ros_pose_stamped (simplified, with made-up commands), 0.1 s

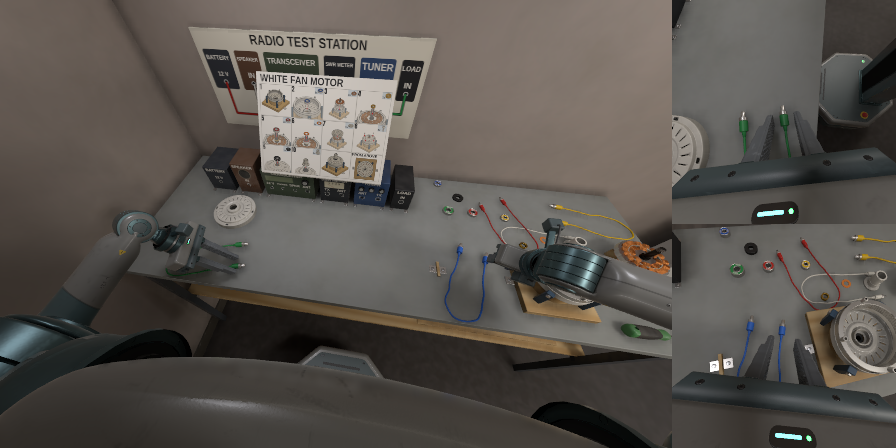R 480 -404 87, 50 -17 -85, -32 -95 0, 37. L 383 379 27, 13 -50 -86, -97 -26 0, 37. Base. Camera 125 11 663, 58 9 -81, 15 -99 0
right_pose: {position: {x: 0.4799, y: -0.4042, z: 0.0871}, orientation: {x: 0.949, y: -0.155, z: 0.270, w: 0.047}}
right_gripper: {position: 0.0367}
left_pose: {position: {x: 0.3825, y: 0.3792, z: 0.0267}, orientation: {x: 0.764, y: -0.588, z: 0.212, w: 0.163}}
left_gripper: {position: 0.0372}
base: {forward: 0.0000, left: 0.0000, turn_left: 0.000}

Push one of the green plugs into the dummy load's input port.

right_pose: {position: {x: 0.4800, y: -0.4041, z: 0.0870}, orientation: {x: 0.949, y: -0.155, z: 0.271, w: 0.047}}
left_pose: {position: {x: 0.3832, y: 0.3785, z: 0.0162}, orientation: {x: 0.764, y: -0.587, z: 0.213, w: 0.161}}
